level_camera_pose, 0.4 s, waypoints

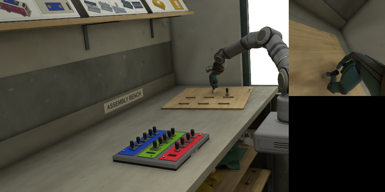R 350 393 1867, 0 100 3, -16 -3 99, 13, tips 14 22 90, 14 57 91, 6 37 62. Base. Camera 433, -2 21 98, 99 10 0
R587598717500600503484497599013t500500500i500500500m500500500 B500500500

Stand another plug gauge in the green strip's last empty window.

R587599717500600502484498599014t500498500 B500501500
